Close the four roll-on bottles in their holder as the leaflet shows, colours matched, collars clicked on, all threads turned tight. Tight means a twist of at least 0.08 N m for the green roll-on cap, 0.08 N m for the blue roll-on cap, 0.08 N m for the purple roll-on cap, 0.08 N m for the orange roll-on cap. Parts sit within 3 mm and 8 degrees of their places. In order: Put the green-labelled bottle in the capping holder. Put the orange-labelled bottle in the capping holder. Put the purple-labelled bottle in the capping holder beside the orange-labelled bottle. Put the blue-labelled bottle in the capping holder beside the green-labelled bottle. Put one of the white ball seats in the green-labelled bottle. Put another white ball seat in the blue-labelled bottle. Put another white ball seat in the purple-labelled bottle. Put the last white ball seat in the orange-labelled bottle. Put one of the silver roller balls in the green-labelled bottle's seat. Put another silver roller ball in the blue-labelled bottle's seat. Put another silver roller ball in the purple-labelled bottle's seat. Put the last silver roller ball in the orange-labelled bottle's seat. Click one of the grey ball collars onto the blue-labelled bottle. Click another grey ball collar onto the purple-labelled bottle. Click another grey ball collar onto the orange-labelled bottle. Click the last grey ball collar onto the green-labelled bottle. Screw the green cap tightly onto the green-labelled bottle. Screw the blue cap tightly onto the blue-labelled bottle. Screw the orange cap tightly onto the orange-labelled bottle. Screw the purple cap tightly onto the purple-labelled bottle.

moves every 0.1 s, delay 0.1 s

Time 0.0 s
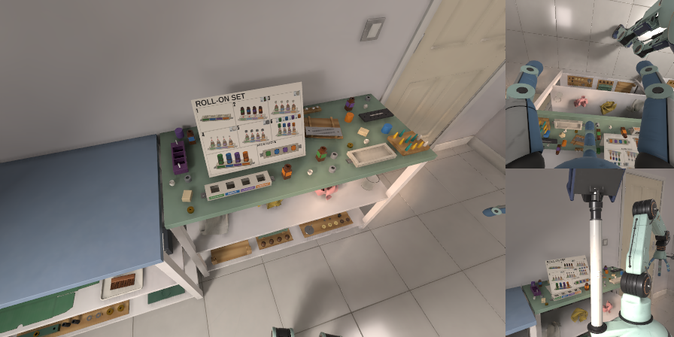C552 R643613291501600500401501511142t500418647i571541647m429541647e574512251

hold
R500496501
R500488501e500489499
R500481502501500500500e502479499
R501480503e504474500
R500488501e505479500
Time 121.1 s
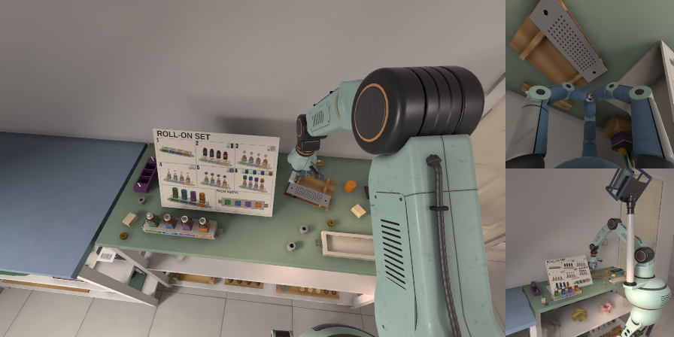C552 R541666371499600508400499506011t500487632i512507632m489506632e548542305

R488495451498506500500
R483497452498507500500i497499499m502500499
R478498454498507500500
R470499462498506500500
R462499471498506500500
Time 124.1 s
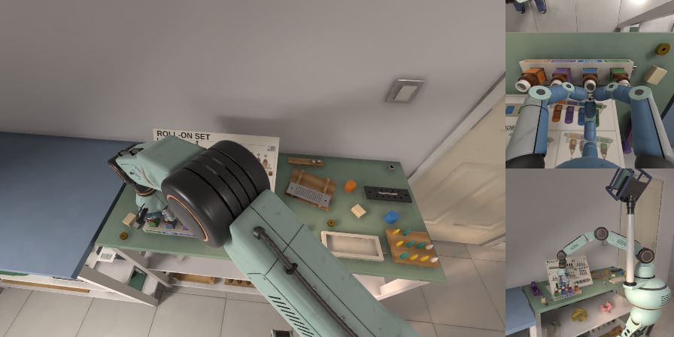C552 R429664333500600500419500559011t500487632i512508632m489507632e490560287

R500508500
R500508500
R500508500
R500507500t500501499
Ri499500500m501500500
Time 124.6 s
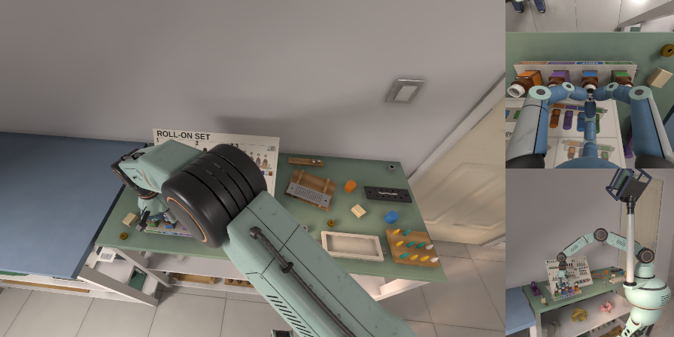C552 R429669333500600500419500559011t500487632i512508632m489507632e489562288

Rt500499500i501501500m499501500
R500500500t500497500i503502500m497502500
Rt500495500i504502500m496502500
hold
Ri502500500
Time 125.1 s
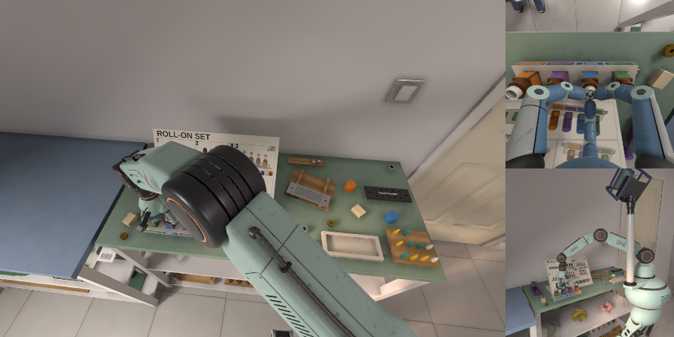C552 R429670333500600500419500559016t500484632i514509632m487508632e489563288

Rm498500500
Rm499500500
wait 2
R507489500
R517479500
R533481501500497500500
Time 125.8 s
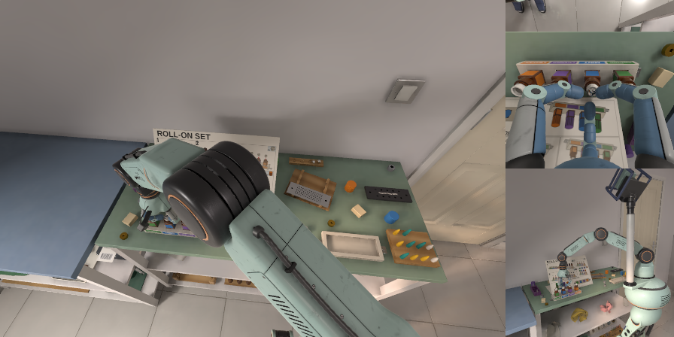C552 R431666333500600500419500559021t500481632i516509632m484509633e490561287

R547489501500495500500
R552496500500494500500
R553499500500494499500
R554500500500494499500
R553500500500495499500
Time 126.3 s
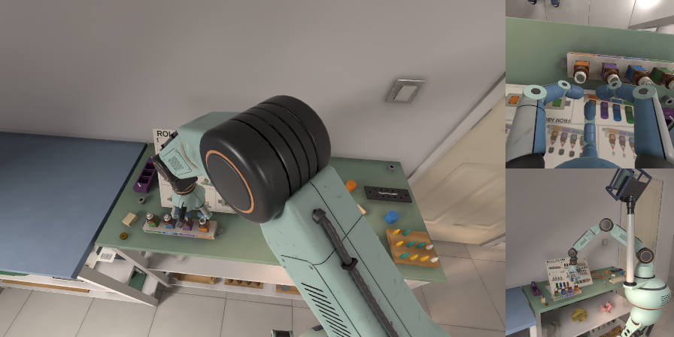C552 R457662333500600501414499550021t500481632i516509632m484509633e504544288

R553500500500495499500
R553501500500494500500
R554501500500494500500
R553500500500494499500
R553500501501494499500
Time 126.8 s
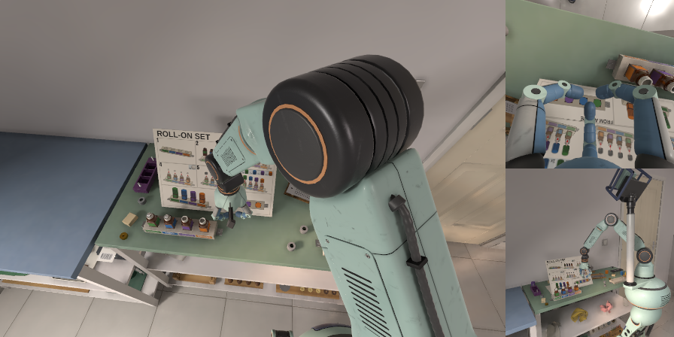C552 R487663334499600501409499541021t500481632i516509632m484509633e519534288

R554501501501494499500
R554501500500494499500
R553500501500495499500
R552501504500495499500
R551501509500494499500
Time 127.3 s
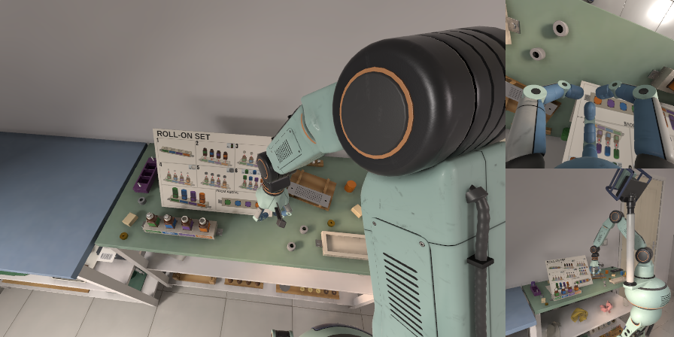C552 R517663335499600502405499530021t500481632i516509632m484509633e535528289

R548502518500494499500
R542503528501494499500
R535505537501494499500
R530505543500495499500
R526505547500495499500
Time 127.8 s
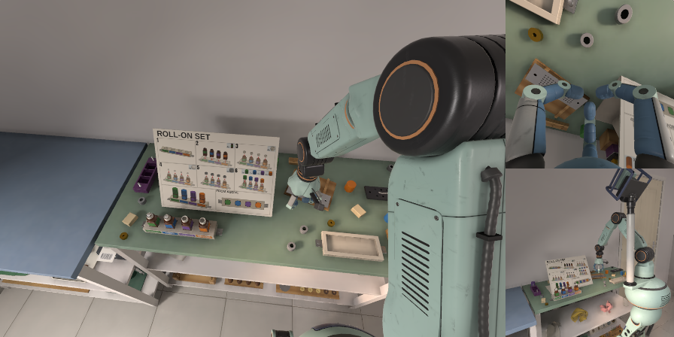C552 R540665349500600503402499519021t500481632i516509632m484509633e547531295

R524505548501494500500
R524505548501494500500
R525506548501494499500
R525507547502494499500
R525507546502494500500
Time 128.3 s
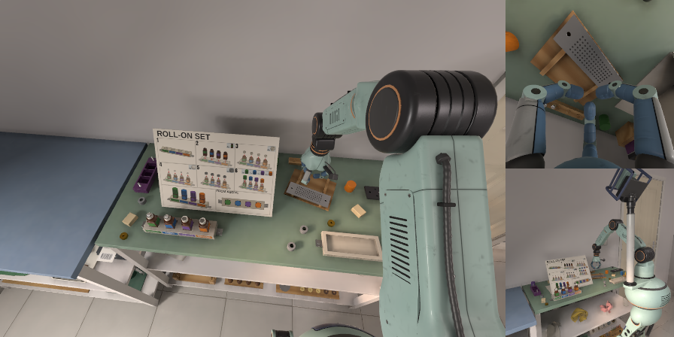C552 R554668375500600502400500508021t500481632i516509632m484509633e554546308

R526507546501495500500
R526508546501495499500
R526510546501494499500
R524512543502494500500
R517516531
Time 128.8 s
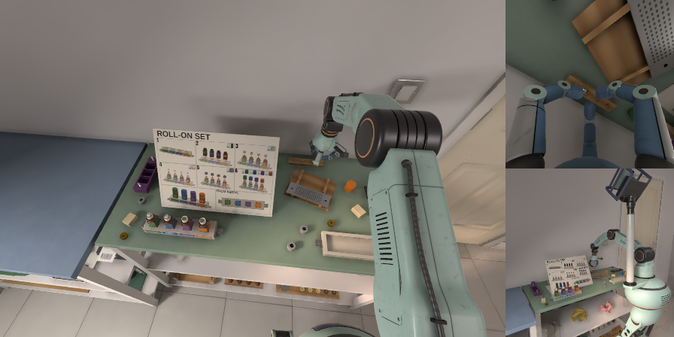C552 R569672401500600503400500497021t500481632i516509632m484509633e561569319

R510517518501499500500
R504511509
hold
hold
hold
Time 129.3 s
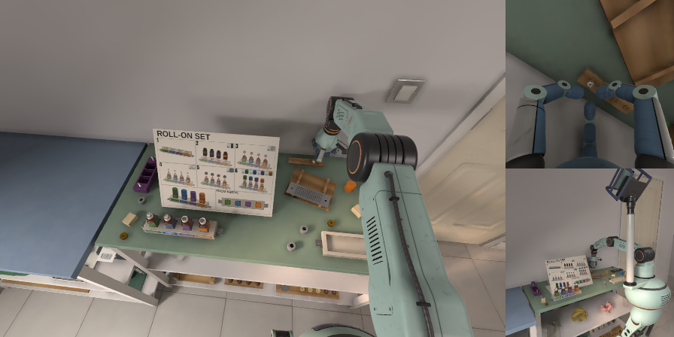C552 R573678408500600504400500495021t500481632i516509632m484509633e564586324

R499508500
R499515501
R499518501
R499517501
R500515500
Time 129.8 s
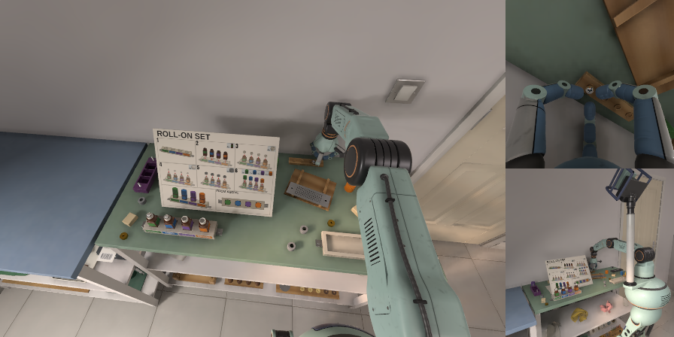C552 R572684408500600504400500495021t500481632i516509632m484509633e564590324

R500512500
R500508500
hold
hold
Rt500505501i496498501m504497500
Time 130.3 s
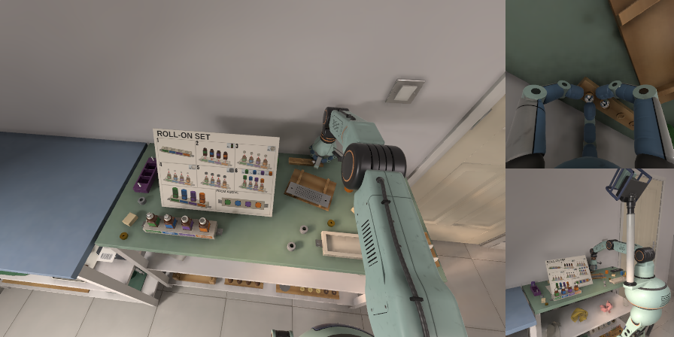C552 R572688408500600504400500495021t500481632i516509632m484509633e564594325

hold
Rt500505500m504497500
Ri495497500m505498500
Rt500499500i495497500m501500500
hold
